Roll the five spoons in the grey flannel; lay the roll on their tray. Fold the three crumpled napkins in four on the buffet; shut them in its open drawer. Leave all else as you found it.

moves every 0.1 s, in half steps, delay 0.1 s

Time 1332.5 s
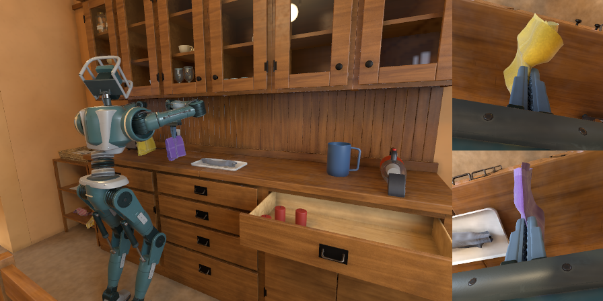C511 R411552653500600500414500550002e458503596 L350552689500600500414500551003e278514704

hold
B499498500
B496493499
B493487498
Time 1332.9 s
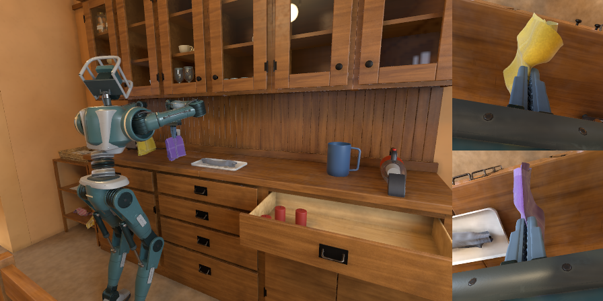C511 R411552653500600500414500550002e459503596 L350552689500600500414500551003e279514704

B490482498
R503500499 B488477498
B485472497
B483469496
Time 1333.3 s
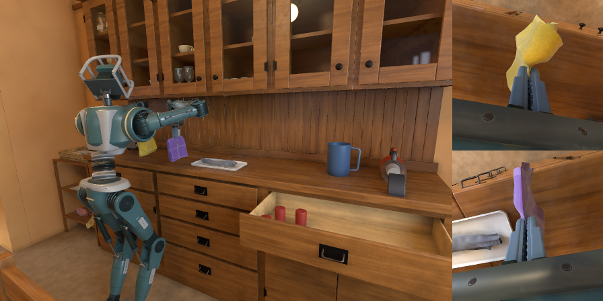C511 R415552646500600500414500551002e463503588 L355552681500600500414500551003e284514697

B482467496
B481465496
B481465496
B481465496
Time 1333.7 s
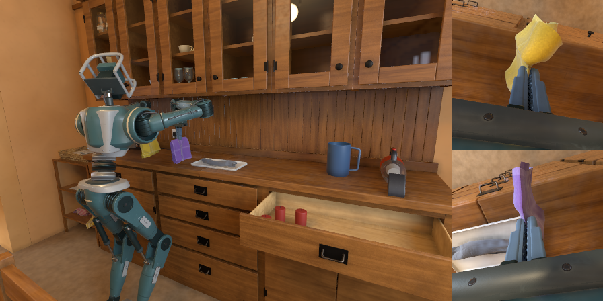C511 R425552631500600500414500552002e471503573 L365552667500600500415500552003e293514683

B481466496
B482468496
B485472496
B488477497
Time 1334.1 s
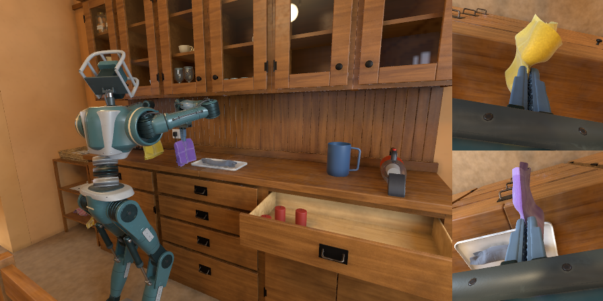C511 R434552615500600500415500553002e480503556 L374551652500600500415500553003e303514669

B490482498
B493487499
B496492499
hold
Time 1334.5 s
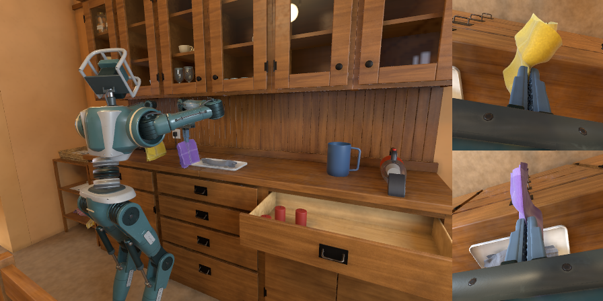C511 R439552606500600500415500553002e485503547 L380551643500600500416500554003e309514661

B499497500
B498494500
B496490499
B494486499
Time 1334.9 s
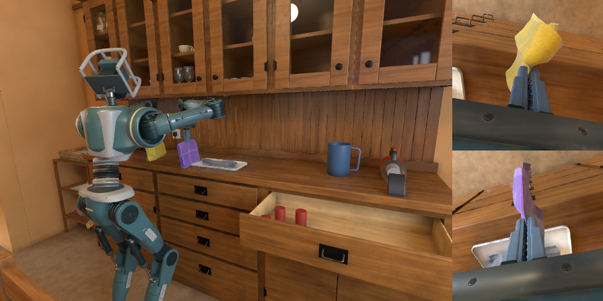C511 R440552605501600500416501553002e486503545 L381552642500600500416500554003e310514660

B493481499
B492478499
B491475499
B490473499
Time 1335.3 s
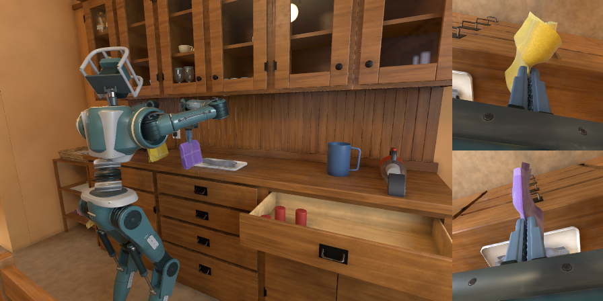C511 R445552598500600500416500554002e490503538 L386552635500600500416500554003e315514653

B489470499
B489468499
B488465498
B487464498
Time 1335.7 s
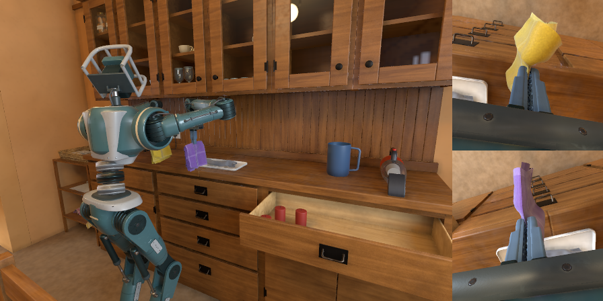C511 R453552587500600500416500554002e499503527 L394552625500600500416500555003e324514643

B486463498
B486462498
B486461498
B486461499
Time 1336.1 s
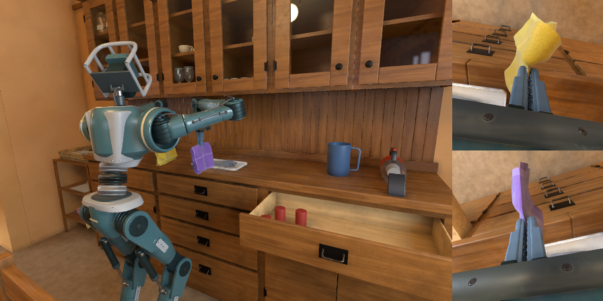C511 R464552573500600500416500555002e509503513 L405552611500600500417500555003e335514629

B486462499
B487463498
B487463498
B487465498
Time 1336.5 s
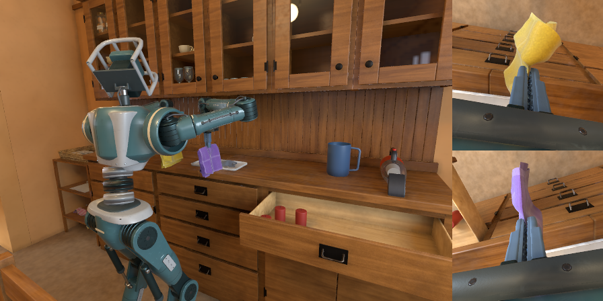C511 R475552558500600500416500555002e520503498 L417552596500600500417500556003e346514615

B488467499
B489469499
B490472499
B491475498
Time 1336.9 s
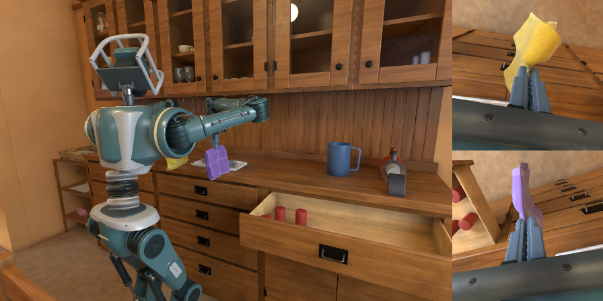C511 R485552545500600500417500555002e529503485 L426551584500600500417500556003e356514603

B492478499
B493481499
B494484499
B496488499
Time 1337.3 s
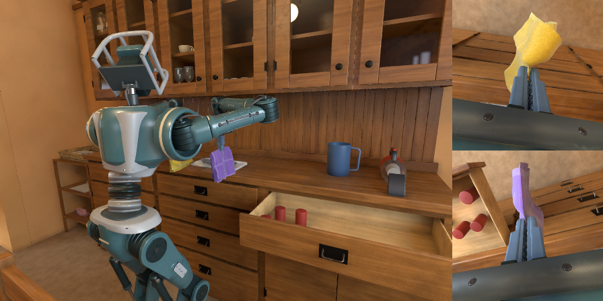C511 R491552536500600500417500556002e535503476 L433552575500600500417500556003e362514595

B497492500
B498496500
B499498500
B500496500
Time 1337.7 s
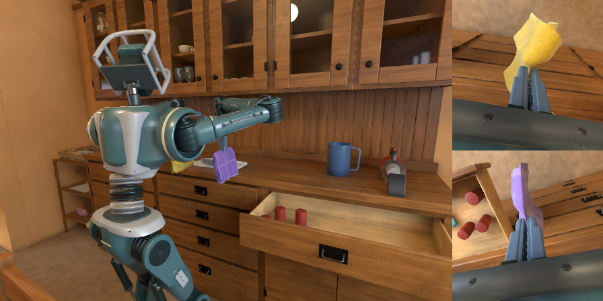C511 R494552533500600500417500556002e538503472 L436552572500600500417500556003e365514591

B499492500
B498487499
B498483498
B498479498
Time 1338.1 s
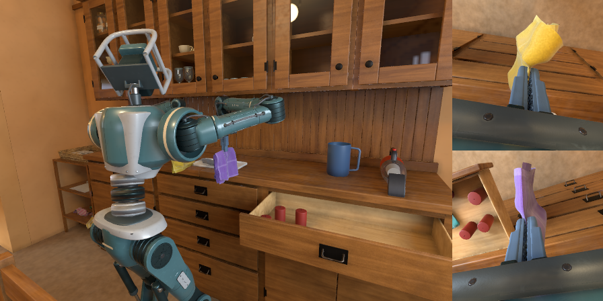C511 R496552531500600500417500556002e540503470 L438552570500600500417500556003e367514589

B497475499
B496472499
B496469498
B496467497
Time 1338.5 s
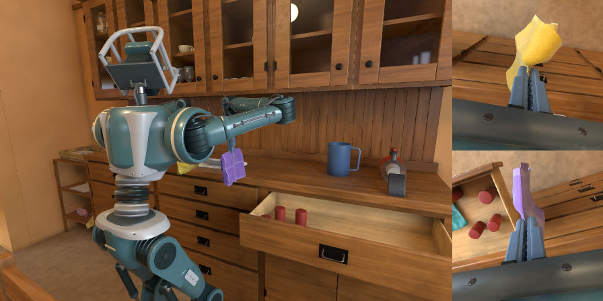C511 R504552523500600500417500556002e548503463 L446552563500600500418500557003e376514583

B496465497
B495464498
B495463498
B495462498
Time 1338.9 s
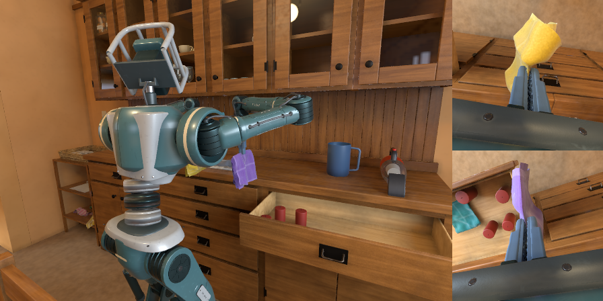C511 R516552513500600500418500557002e559503451 L458552552500600500418500557003e388514573

B496462497
B496463497
B495464498
B495466498
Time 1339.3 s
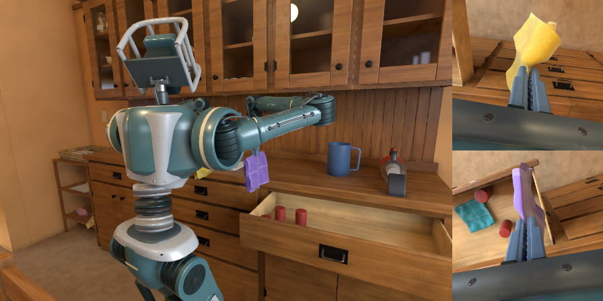C511 R529552501500600500418500558002e572503439 L472552541500600500419500558003e401514562

B496468498
B497470498
B497473498
B497476498
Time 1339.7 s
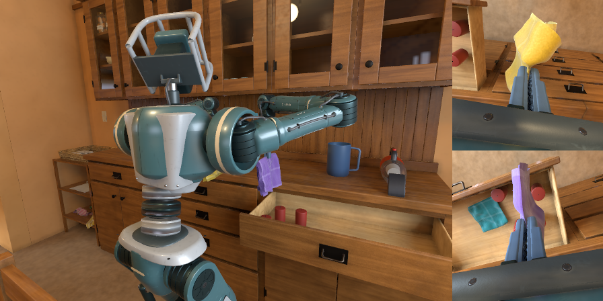C511 R540552490500600500419500558002e582503429 L483552531500600500419500558003e413514553

B497480499
B498484499
B498488499
B499492499
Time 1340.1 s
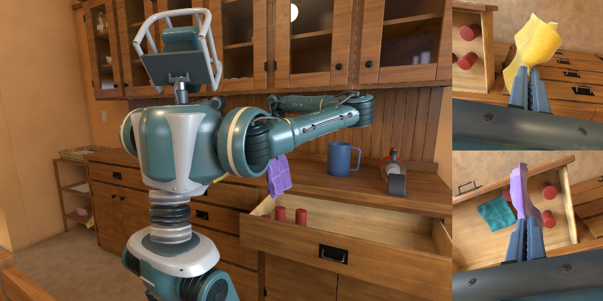C511 R547552484500600500419500558002e589503422 L490551525500600500419500559003e420514547

hold
B500498500
B500495500
B501490500
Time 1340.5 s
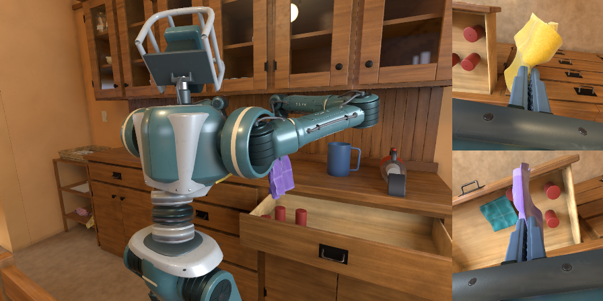C511 R548552482500600500419500558002e590503420 L492552523500600500419500559003e422514545

B501485499
B501481498
B501477498
B502474498
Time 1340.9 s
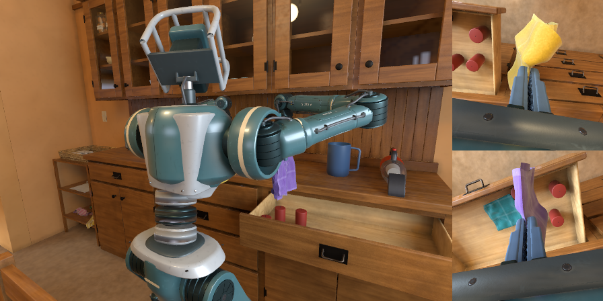C511 R554552479500600500419500559002e595503417 L497552520500600500419500559003e427514542

B502471498
B502468498
B502466497
B503464497
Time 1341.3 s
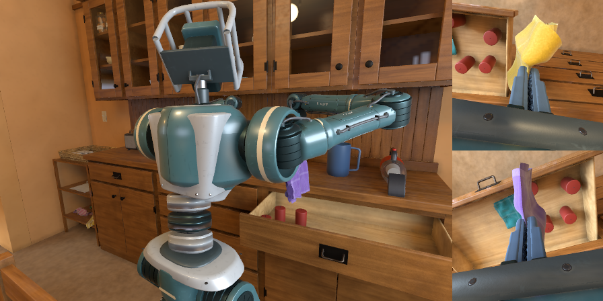C511 R564552472500600500419500559002e606503409 L508552513500600500420500560003e438514536

B503463497
L500500500 B502462497
B502463497
B502463497
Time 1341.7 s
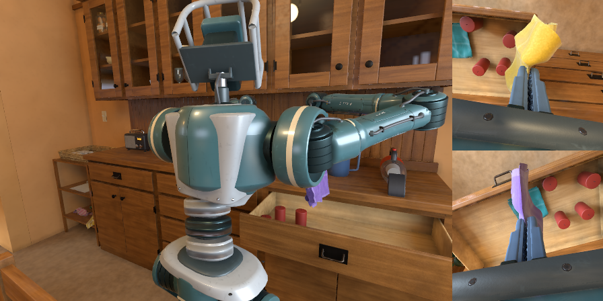C511 R579552462500600500420500560002e619503399 L523552504500600500420500560003e453514527

B503464497
B503465497
B502468498
B502470498
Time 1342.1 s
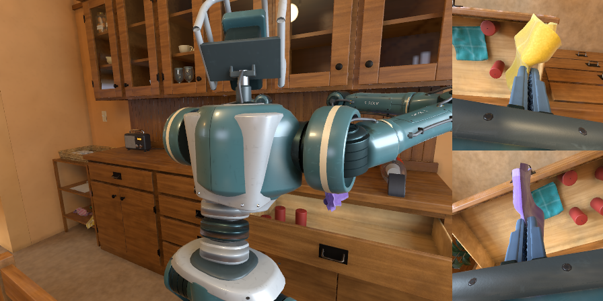C511 R592552453500600500421500561002e633503390 L537552495500600500421500561003e467514519

B502473498
B502476498
B501479498
B501484499
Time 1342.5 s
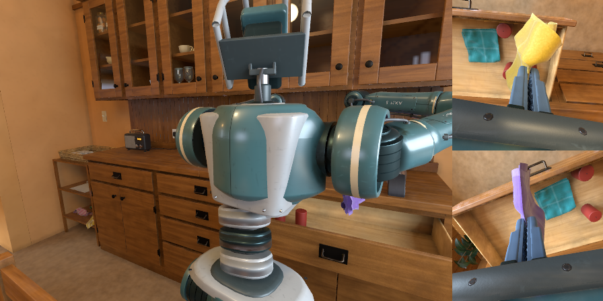C511 R603552445500600500421500561002e643503382 L547552488500600500421500562003e478514512

B501488499
B500492499
hold
hold
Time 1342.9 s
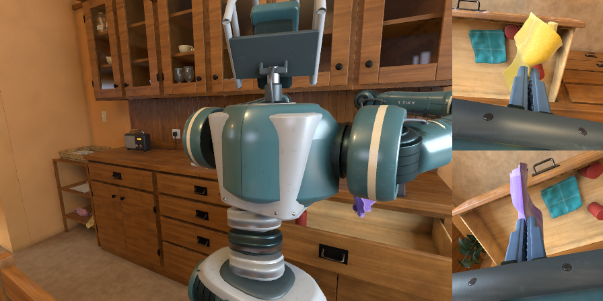C511 R608552442500600500421500561002e647503378 L552552485500600500421500562003e483514509

hold
hold
hold
hold
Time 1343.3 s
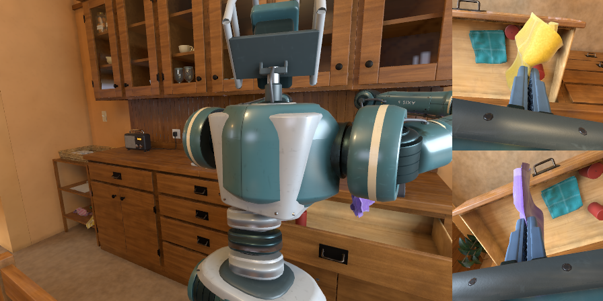C511 R608552442500600500421500561002e647503378 L552552485500600500421500562003e483514509

hold
hold
hold
hold
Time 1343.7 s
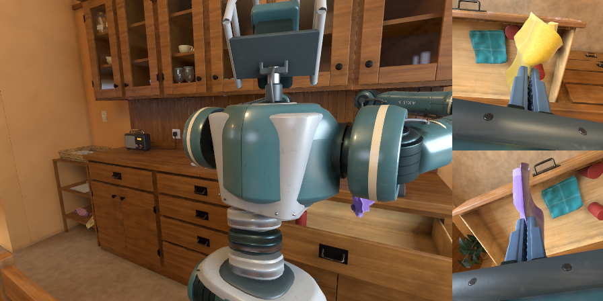C511 R608552442500600500421500561002e647503378 L552552485500600500421500562003e483514509

hold
hold
hold
hold
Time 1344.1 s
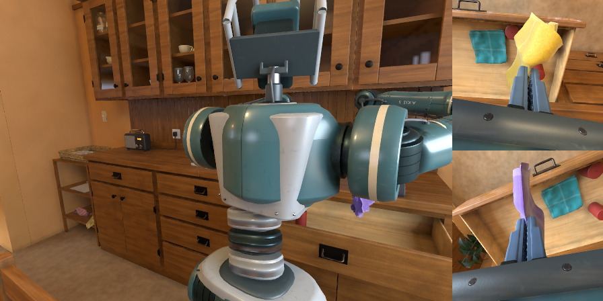C511 R608552442500600500421500561002e647503378 L552552485500600500421500562003e483514509

hold
hold
hold
hold
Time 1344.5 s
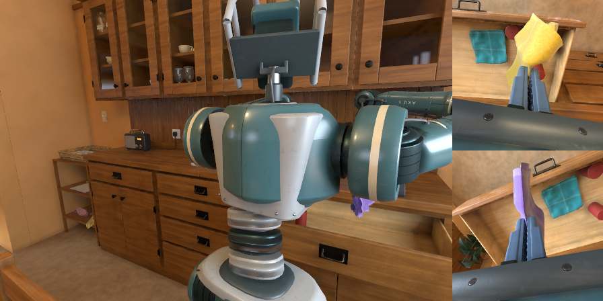C511 R608552442500600500421500561002e647503378 L552552485500600500421500562003e483514509

hold
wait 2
B500499500
B501495499
B503489497
